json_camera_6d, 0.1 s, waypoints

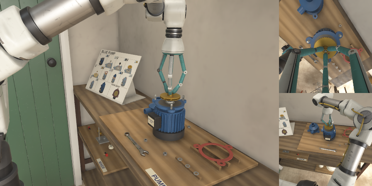R 121 -9 858, -1 95 31, 73 22 -65, 14, tips 0 -13 200, 11 7 200, -12 7 200. Camera 460, 1 -95 -31
{"arm": {"position": [0.121, -0.009, 0.858], "rotation": [0.682, -0.220, 0.698, 0.731, 0.218, -0.646], "gripper": 0.014, "thumb": [0.000, -0.013, 0.200], "index": [0.011, 0.007, 0.200], "middle": [-0.012, 0.007, 0.200]}}

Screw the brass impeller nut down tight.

{"arm": {"position": [0.122, -0.010, 0.858], "rotation": [0.682, -0.220, 0.698, 0.731, 0.219, -0.646], "gripper": 0.006, "thumb": [0.000, -0.011, 0.200], "index": [0.010, 0.006, 0.200], "middle": [-0.006, 0.003, 0.200]}}
